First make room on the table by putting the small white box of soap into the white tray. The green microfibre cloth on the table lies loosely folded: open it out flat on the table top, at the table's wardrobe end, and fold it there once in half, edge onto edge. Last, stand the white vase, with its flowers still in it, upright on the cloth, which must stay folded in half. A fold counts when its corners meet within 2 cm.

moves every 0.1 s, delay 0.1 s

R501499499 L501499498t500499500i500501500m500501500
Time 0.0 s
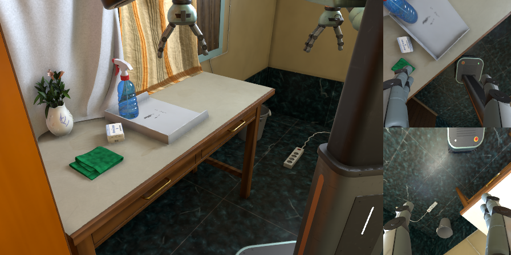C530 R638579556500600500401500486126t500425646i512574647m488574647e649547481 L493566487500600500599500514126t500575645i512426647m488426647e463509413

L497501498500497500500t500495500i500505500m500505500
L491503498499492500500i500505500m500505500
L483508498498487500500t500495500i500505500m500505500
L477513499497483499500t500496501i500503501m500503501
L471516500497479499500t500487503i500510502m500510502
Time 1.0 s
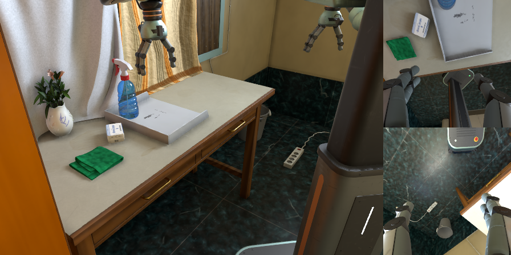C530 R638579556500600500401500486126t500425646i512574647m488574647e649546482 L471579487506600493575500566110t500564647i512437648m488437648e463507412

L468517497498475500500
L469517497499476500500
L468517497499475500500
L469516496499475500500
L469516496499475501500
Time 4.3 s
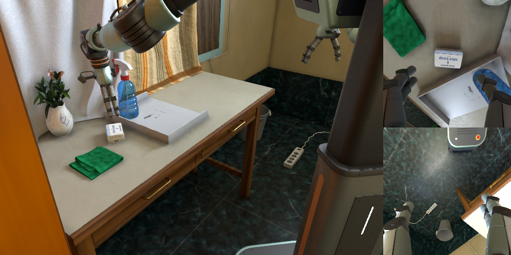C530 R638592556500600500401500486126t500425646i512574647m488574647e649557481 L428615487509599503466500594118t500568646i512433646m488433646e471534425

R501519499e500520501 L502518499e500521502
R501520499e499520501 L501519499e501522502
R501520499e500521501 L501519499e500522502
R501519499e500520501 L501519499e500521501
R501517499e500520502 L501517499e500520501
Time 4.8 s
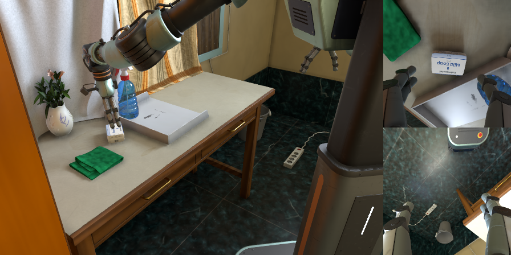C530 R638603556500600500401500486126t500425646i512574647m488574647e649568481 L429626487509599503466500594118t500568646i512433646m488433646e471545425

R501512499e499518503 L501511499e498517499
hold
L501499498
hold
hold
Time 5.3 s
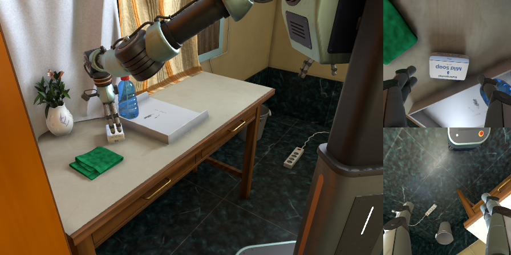C530 R638607556500600500401500486126t500425646i512574647m488574647e649575482 L428630487509600503466500594118t500568646i512433646m488433646e470551424

hold
L501507500
L501515500500501500500
L501521500500502499500
L501522500
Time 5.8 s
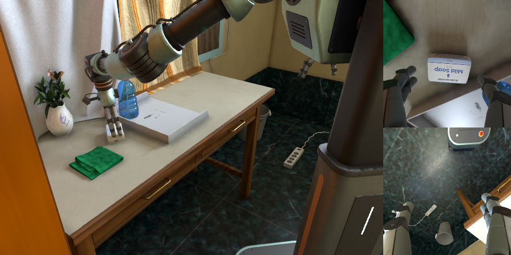C530 R638607556500600500401500486126t500425646i512574647m488574647e649575482 L429635487510599503467500594118t500568646i512433646m488433646e472553426

L502520500500502500500
L501513500
L501507499
hold
hold
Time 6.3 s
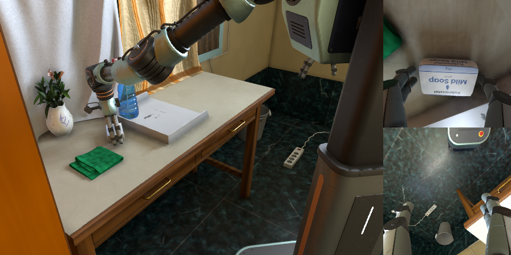C530 R638607556500600500401500486126t500425646i512574647m488574647e649575481 L429643488511599503469500595118t500568646i512433646m488433646e475557433

hold
Lt500494500i500506500m500506500
hold
Li500505500m500505500
Lt500498500i500505500m500505500
Li500505500m500505500
Lt500498500i500506500m500506500
Lt500497499i500506500m500506500
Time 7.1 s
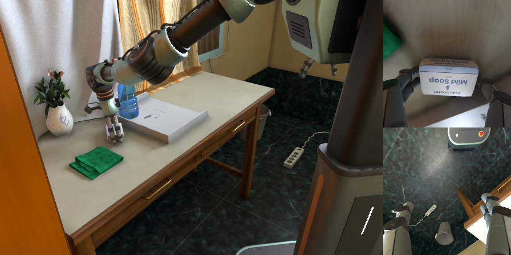C530 R638607556500600500401500486126t500425646i512574647m488574647e649575481 L429643488510599503469500595102t500562646i512443646m488443646e476557433

Lt500496499i500506500m500506500
Lt500496500i500506500m500506500
Lt500496500i500506500m500506500
Lt500496500i500506500m500506500
Lt500498500i500501500m500501500
Lt500495501i500503500m500503500
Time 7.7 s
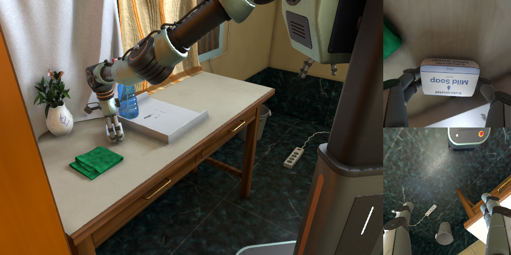C530 R638607556500600500401500486126t500425646i512574647m488574647e649575482 L429643488510599503469500595089t500557645i512451646m488451646e475557433

Lt500491501i500506500m500506500
Lt500490501i500507500m500507500
Lt500488500i500510500m500510500
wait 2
L501485499t500490501
L502471500
L504457501501502500500
L509453503501504500500
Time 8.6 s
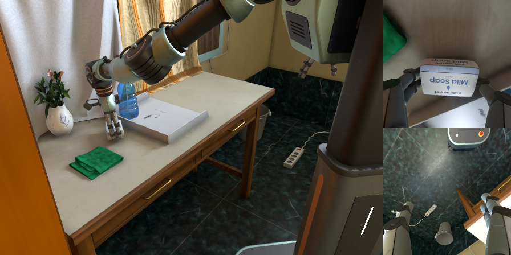C530 R638608556500600500401500486126t500425646i512574647m488574647e649575482 L429638488510599503469500595087t500555645i512451646m488451646e474555429

L521466508500510500500
L532484514500515500500
L537495518500518499500
L537497519500519500500
L536498518500518500500
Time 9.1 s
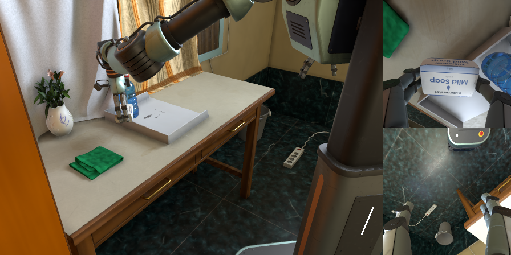C530 R638608556500600500401500486126t500425646i512574647m488574647e649575482 L440624494511599501489500599087t500555645i512451646m488451646e471552423

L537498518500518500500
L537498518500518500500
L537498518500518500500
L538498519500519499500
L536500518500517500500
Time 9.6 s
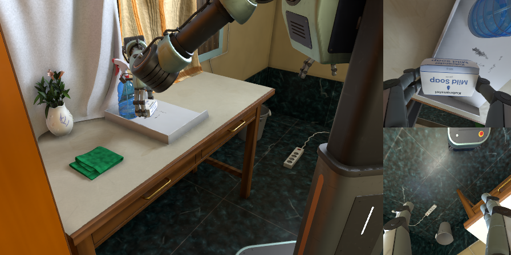C530 R638607556500600500401500486126t500425646i512574647m488574647e649575481 L459624504510599498523500597087t500555645i512451646m488451646e479562430

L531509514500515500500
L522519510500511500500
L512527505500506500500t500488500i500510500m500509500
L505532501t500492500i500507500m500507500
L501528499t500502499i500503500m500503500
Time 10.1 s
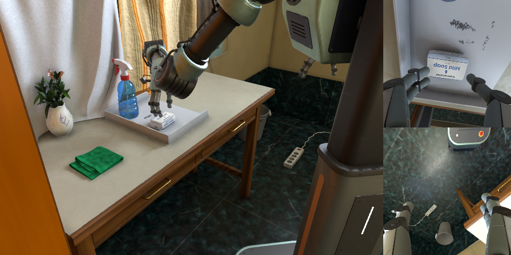C530 R638608556500600500401500486126t500425646i512574647m488574647e649575481 L473632511510599495545500589068t500545646i512460646m488460646e491570438

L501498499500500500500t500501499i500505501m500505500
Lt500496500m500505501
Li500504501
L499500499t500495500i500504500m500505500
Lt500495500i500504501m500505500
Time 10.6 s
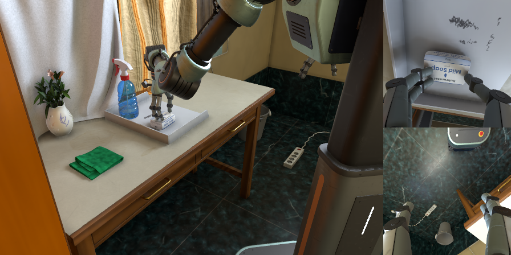C530 R638608556500600499401500486126t500425646i512574647m488574647e649575482 L473634512509599494545501589057t500540645i512465646m488467647e493571439

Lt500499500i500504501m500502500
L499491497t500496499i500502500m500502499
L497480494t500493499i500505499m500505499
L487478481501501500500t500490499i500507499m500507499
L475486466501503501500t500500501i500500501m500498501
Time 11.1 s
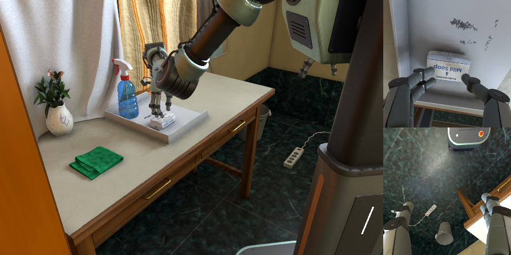C530 R638608556500600500401500486126t500425646i512574647m488574647e649575481 L472631511509599494545501589047t500535645i512469646m488472646e490570437

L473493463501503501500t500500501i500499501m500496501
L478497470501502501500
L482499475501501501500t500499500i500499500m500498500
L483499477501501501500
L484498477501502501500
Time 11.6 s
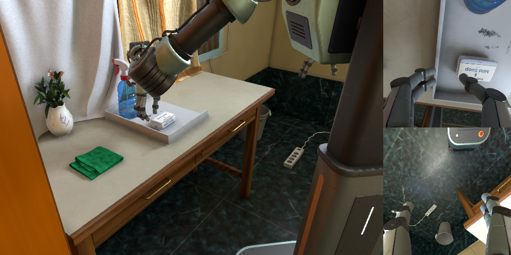C530 R638607556500600500401500486126t500425646i512574647m488574647e649575481 L460627495507600496549500587044t500532646i512471647m488471647e477559420

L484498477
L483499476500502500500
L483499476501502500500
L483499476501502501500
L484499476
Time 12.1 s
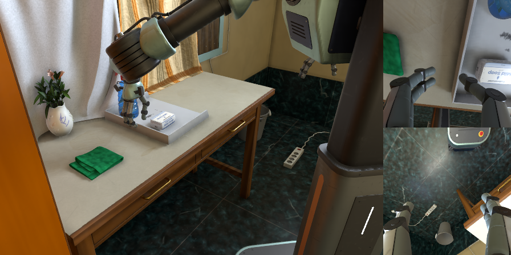C530 R638607556500600500401500486126t500425646i512574647m488574647e649575482 L451627483506600497552499586044t500531645i512470647m488470647e468545411

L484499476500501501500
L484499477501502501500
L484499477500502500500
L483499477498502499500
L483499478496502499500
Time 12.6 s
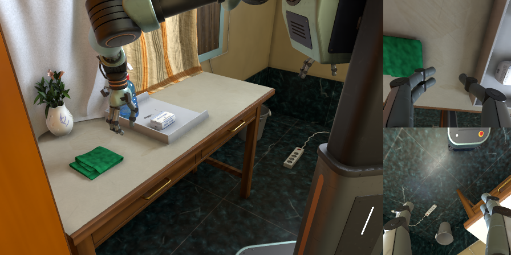C530 R638607556500600500401500486126t500425646i512574647m488574647e649575482 L442628470504600498554500584044t500531645i512470647m488470647e461526408

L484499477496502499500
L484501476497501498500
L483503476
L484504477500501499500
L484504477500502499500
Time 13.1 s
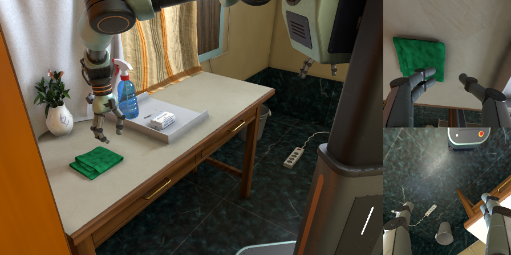C530 R638608556500600500401500486126t500425646i512574647m488574647e649575482 L432629458507599492556502583044t500531645i512470647m488470647e459520410

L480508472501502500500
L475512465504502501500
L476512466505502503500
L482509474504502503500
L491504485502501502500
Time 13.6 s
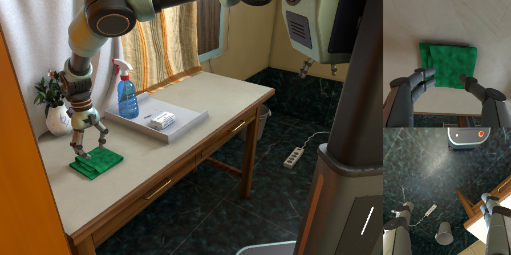C530 R638607556500600500401500486126t500425646i512574647m488574647e649575482 L420635443506600497559499581044t500531645i512470647m488470647e460521407

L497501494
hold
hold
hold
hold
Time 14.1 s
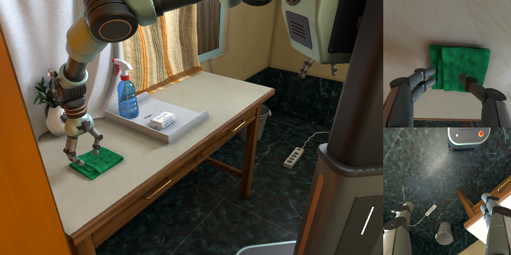C530 R638608556500600500401500486126t500425646i512574647m488574647e649575482 L418637439505600498560499580044t500531645i512470647m488470647e461523405

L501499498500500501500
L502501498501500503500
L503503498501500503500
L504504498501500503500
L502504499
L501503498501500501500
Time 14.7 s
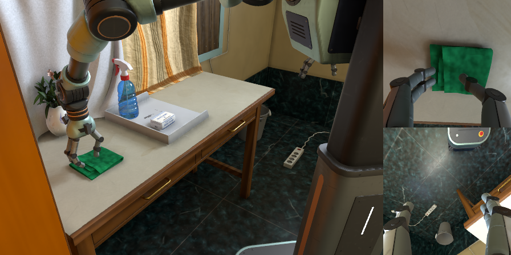C530 R638608556500600500401500486126t500425646i512574647m488574647e649575482 L418638439501600499560500580044t500531645i512470647m488470647e460522405

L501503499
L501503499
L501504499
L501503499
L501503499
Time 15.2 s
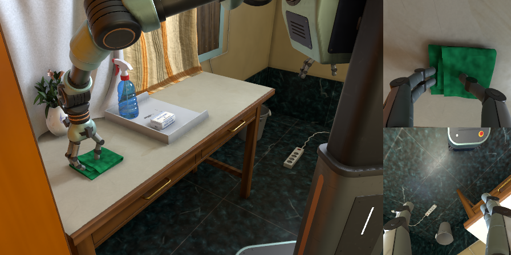C530 R638608556500600500401500486126t500425646i512574647m488574647e649575482 L418641439500600500560500580044t500531645i512470647m488470647e462527402

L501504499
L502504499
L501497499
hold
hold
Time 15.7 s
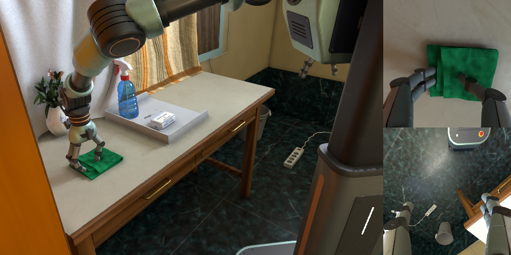C530 R638608556500600500401500486126t500425646i512574647m488574647e649575482 L418642439500600501560500580043t500531645i512470647m488470647e463530401

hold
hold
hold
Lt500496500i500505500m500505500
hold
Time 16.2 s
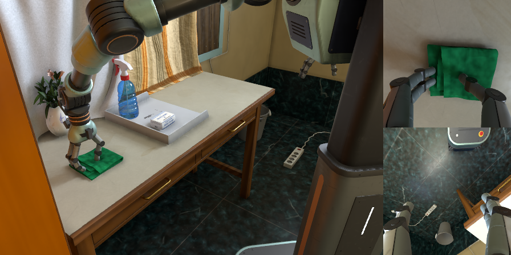C530 R638607556500600500401500486126t500425646i512574647m488574647e649575482 L418642439500600500560500580044t500531645i512470647m488470647e463529402

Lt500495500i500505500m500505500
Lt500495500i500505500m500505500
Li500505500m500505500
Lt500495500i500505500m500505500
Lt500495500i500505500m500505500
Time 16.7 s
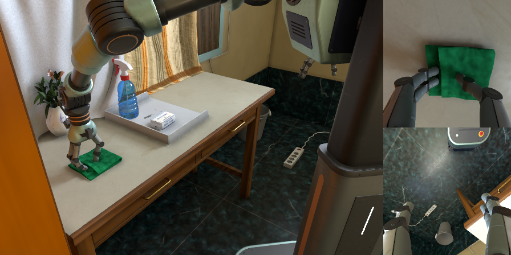C530 R638608556500600500401500486126t500425646i512574647m488574647e649575482 L418642439500600500560500580031t500525645i512477647m488477647e463529402

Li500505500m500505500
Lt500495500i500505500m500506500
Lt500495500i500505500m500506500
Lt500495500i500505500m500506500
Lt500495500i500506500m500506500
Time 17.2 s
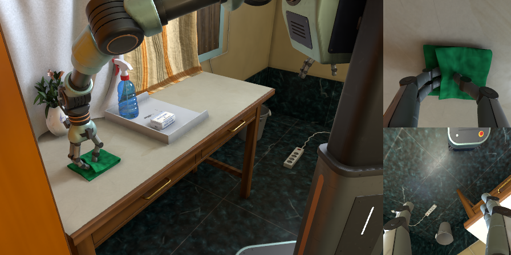C530 R638608556500600500401500486126t500425646i512574647m488574647e649575482 L418642439500600500560500580018t500519646i512484647m488485647e463529402

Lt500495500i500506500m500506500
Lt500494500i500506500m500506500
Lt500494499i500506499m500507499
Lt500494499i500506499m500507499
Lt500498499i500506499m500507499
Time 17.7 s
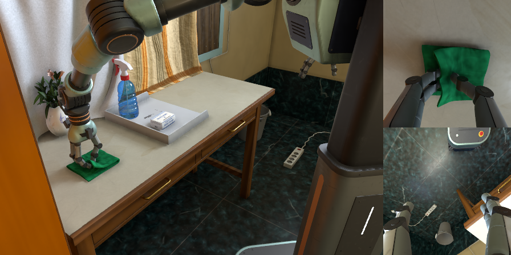C530 R638608556500600500401500486126t500425646i512574647m488574647e649575482 L418642439500600500560500580006t500514646i512491647m488492648e463529402

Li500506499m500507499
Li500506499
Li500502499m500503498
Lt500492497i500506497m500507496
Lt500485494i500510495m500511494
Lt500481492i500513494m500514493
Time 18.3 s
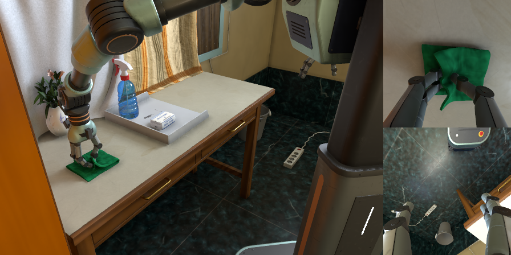C530 R638607556500600500401500486126t500425646i512574647m488574647e649575482 L418642439500600500560500580002t500515646i512495647m488496647e463529402

hold
Lt500483492i500512494
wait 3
L502488501497500496500
L504477504493500492500
L507470509491501491500
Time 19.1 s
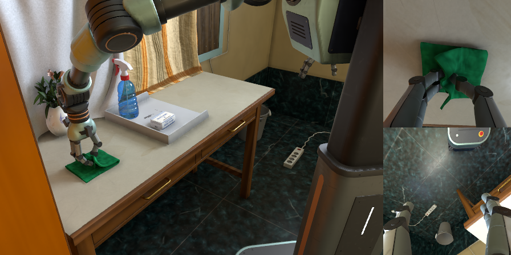C530 R638607556500600500401500486126t500425646i512574647m488574647e649575482 L418639439504600497560500580000t500513645i512496646m488497647e462528402

L511469514491500491500
L515473519492500494500
L519478522493500497500
L522487524495501501500
L523496525499500504500
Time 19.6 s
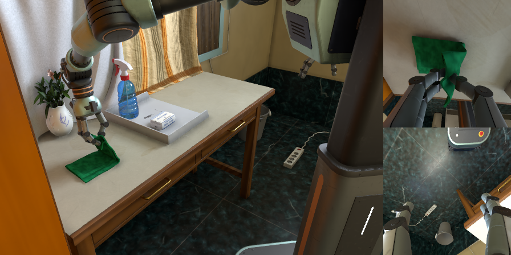C530 R638607556500600500401500486126t500425646i512574647m488574647e649575482 L425626449514597483560505579000t500513645i512496646m488497647e460525408

L523506524504500506500
L521515522508500508500
L517522517512500508500
L514525513513500507500
L510524509509500504500
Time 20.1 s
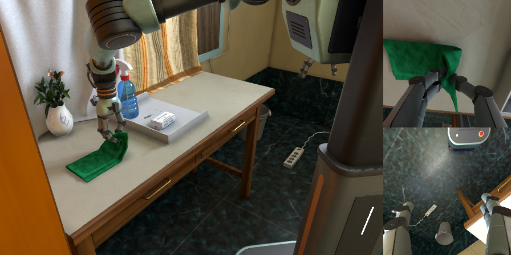C530 R638608556500600500401500486126t500425646i512574647m488574647e649575482 L435634461502600494560504580000t500513645i512496646m488497647e461528407

L506520507
L503511503
hold
L501499499
hold
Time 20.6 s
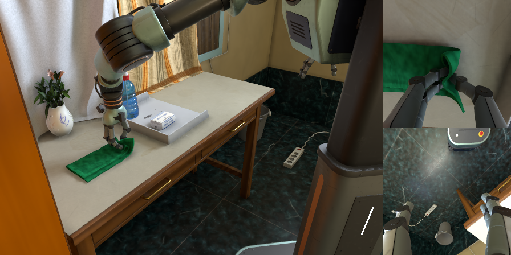C530 R638608556500600500401500486126t500425646i512574647m488574647e649575482 L437641464500600499560501580000t500513645i512496646m488497647e466539404

Lt500484493m500513494
L501498499t500493496i500501498m500502497
L501497499501501500500t500511500i500482501m500482501
Lt500523500i500473500m500471500
Lt500525500i500473500m500474500
Lt500515500i500482499m500481499
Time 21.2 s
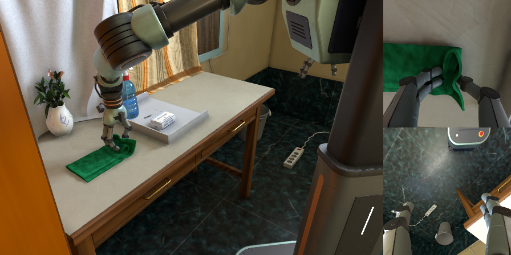C530 R638608556500600500401500486126t500425646i512574647m488574647e649575482 L437641464500600500561500580033t500527646i512477647m488478647e466538403

L502498500i500491500
L504497504m500495500
L508496508
L510496511
L510496511
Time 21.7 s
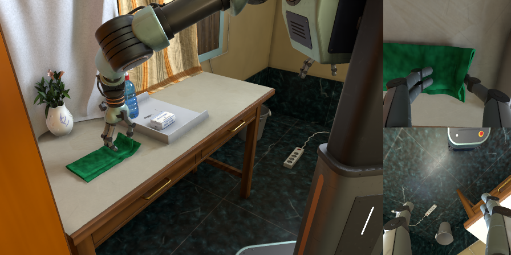C530 R638607556500600500401500486126t500425646i512574647m488574647e649575482 L439640466500600500561500580055t500537645i512464647m488464646e466539404

L509495510
L508493508
L506488505500502500500
L504482502500506500500
L502481500500516500500
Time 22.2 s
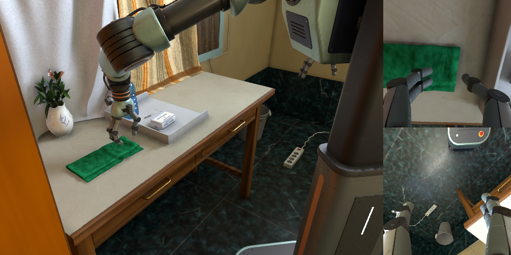C530 R638607556500600500401500486126t500425646i512574647m488574647e649575482 L443636471500600500562500578056t500537645i512464647m488464647e466540405

L501483498500528499500
L500486496499540499500
L500488495497548499500
L499490494496552498500
L498492493495555496500
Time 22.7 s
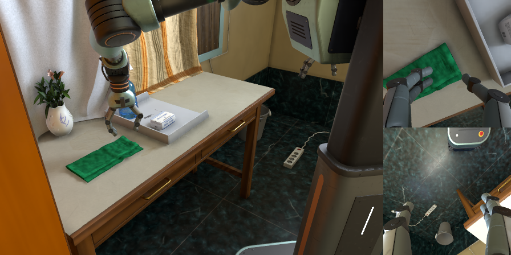C530 R638608556500600500401500486126t500425646i512574647m488574647e649575482 L442629470500600497597500523056t500537645i512464647m488464647e461527407

L498494492496553495500
L498496492497554495500
L497497490498554495500
L496498489498553494500
L496499489499554493500
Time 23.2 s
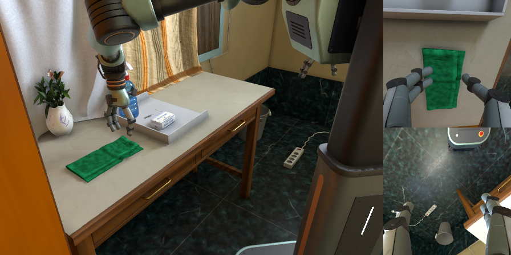C530 R638607556500600500401500486126t500425646i512574647m488574647e649575482 L440627466503599490572491431056t500537645i512464647m488464647e461526408

L497501489500553492500
L496502488500554492500
L496503488501553492500
L496503488501553491500
L495504487502555491500
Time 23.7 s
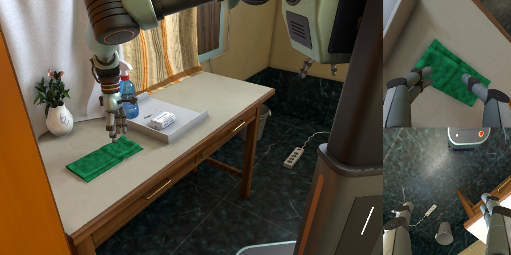C530 R638607556500600500401500486126t500425646i512574647m488574647e649575482 L438629460505599486482488402056t500537645i512464647m488464647e461526408

L496504488503553492500
L496504488503554492500
L496504489504554492500
L496505489504553491500
L497504489504554492500
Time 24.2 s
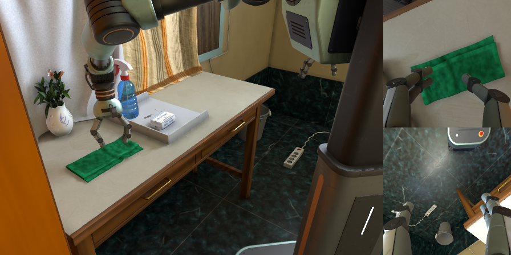C530 R638608556500600500401500486126t500425646i512574647m488574647e649575482 L435632454507599486408501462056t500537645i512464647m488464647e461526407

L498504490504552492500
L497504491504550493500
L498503492504543494500
L499502492504534495500
L499501494502523497500
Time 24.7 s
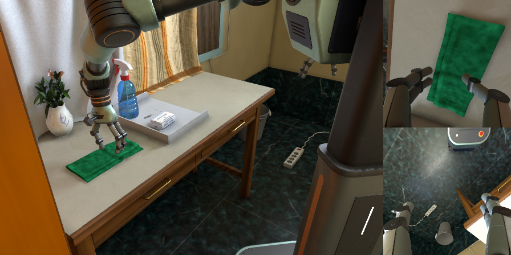C530 R638607556500600500401500486126t500425646i512574647m488574647e649575482 L433635450508599487413513547056t500537645i512464647m488464647e461526406

L500500496501511499500
hold
hold
L501498499500500500500
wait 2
L503506500504501503500
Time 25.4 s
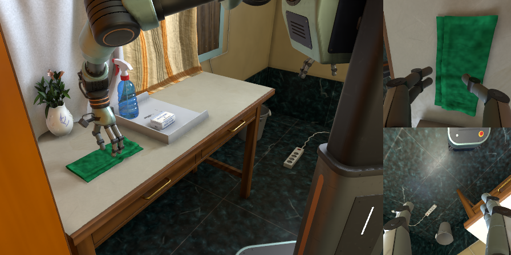C530 R638608556500600500401500486126t500425646i512574647m488574647e649575482 L433636449508599487421514559056t500537645i512464647m488464647e461526405

L503514500508501505500
L503515499509501505500
L503512499508501505500
L502508499505501504500
L502505499503500502500
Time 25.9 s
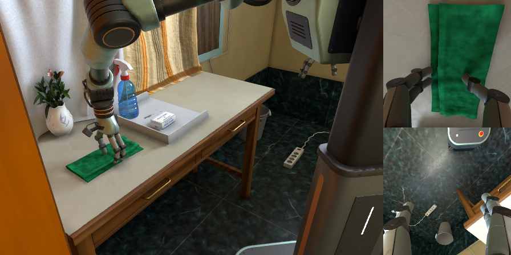C530 R638607556500600500401500486126t500425646i512574647m488574647e649575482 L434642449500600499421501562056t500537645i512464647m488464647e462526403

L501501499502500501500
hold
hold
hold
L499499501t500496500i500504500m500504500
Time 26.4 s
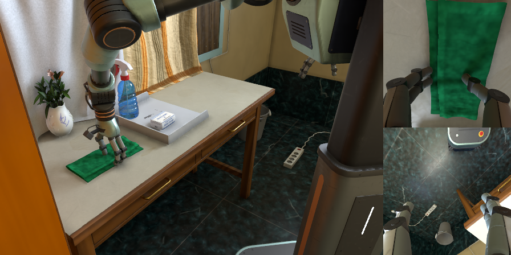C530 R638608556500600500401500486126t500425646i512574647m488574647e649575482 L434643449499600501421498562055t500537645i512464647m488464647e462526402

L498500502t500488500i500512500m500512500
L498500502t500488500i500512500m500512500
L498500501t500488500i500512500m500512500
L498500500t500497499i500503499m500503499
L498499500499500499500t500491497i500508498m500507498
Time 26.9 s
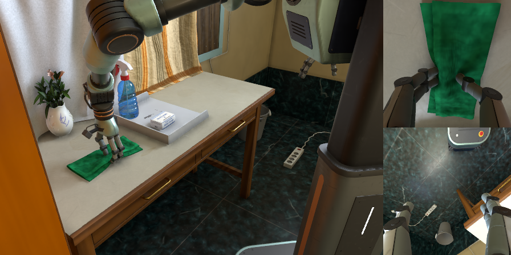C530 R638608556500600500401500486126t500425646i512574647m488574647e649575482 L432643451499600502421498562030t500524645i512477647m488477647e463529401

L497499500496500496500t500485495i500512496m500511496
L497497501493500492500t500485496i500512497m500512497
L497496502492500490500t500490497i500508498m500509498
L497496502492500491500t500494499i500506499m500506499
L499498502494500494500t500498500i500503500m500503500
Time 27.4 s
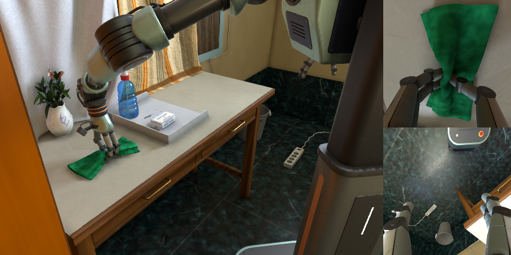C530 R638607556500600500401500486126t500425646i512574647m488574647e649575482 L430643452510599492422513561005t500510641i512488644m488488643e466539404

L501498501497500497500t500501502i500501501m500501501
Lt500502502i500500501m500500501
Lt500503502i500500501m500499501
L500499499
Lt500502501i500500501
